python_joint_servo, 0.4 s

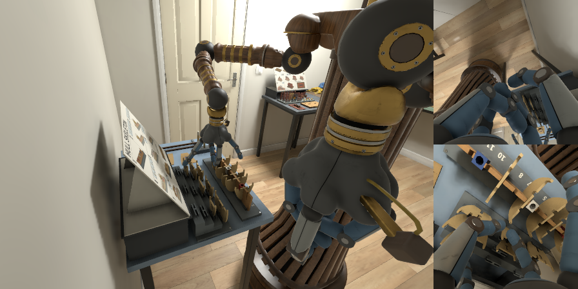R joints 49 92 -110 130 78 -73 -2, 503 -162 132, 1 1 -100, 10 100 1, 9, tips 0 -14 178, 125 0 172, 0 15 178, -132 0 169. L joints 73 93 -79 115 98 -99 -117, 581 412 356, -1 0 -100, 94 35 -1, 7, tips 0 19 169, -25 0 113, -1 -7 177, 15 0 151. Torso joints 382. Base. Camera 812 545 645, -36 -80 -49, -92 39 4
right.servo_j([0.850, 1.604, -1.918, 2.266, 1.357, -1.272, -0.028])
right.gripper.move(0.009)
right.move_thumb(0.000, -0.014, 0.178)
right.move_index(0.125, 0.000, 0.172)
right.move_middle(0.000, 0.015, 0.178)
right.move_ring(-0.132, 0.000, 0.169)
left.servo_j([1.272, 1.626, -1.376, 2.001, 1.703, -1.729, -2.042])
left.gripper.move(0.007)
left.move_thumb(0.000, 0.019, 0.169)
left.move_index(-0.025, 0.000, 0.113)
left.move_middle(-0.001, -0.007, 0.177)
left.move_ring(0.015, 0.000, 0.151)
torso.move(0.382)
base.move(0.000, 0.000, 0.000)

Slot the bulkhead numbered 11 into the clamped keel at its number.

right.servo_j([0.866, 1.589, -1.892, 2.217, 1.358, -1.314, 0.219])
right.gripper.move(0.012)
right.move_thumb(0.000, -0.015, 0.178)
right.move_index(0.144, 0.000, 0.159)
right.move_middle(0.000, 0.015, 0.179)
right.move_ring(-0.142, 0.000, 0.161)
left.servo_j([1.272, 1.627, -1.374, 2.001, 1.705, -1.730, -2.042])
left.gripper.move(0.003)
left.move_thumb(0.000, 0.016, 0.165)
left.move_index(-0.026, 0.000, 0.113)
left.move_middle(0.000, -0.008, 0.177)
left.move_ring(0.018, 0.000, 0.149)
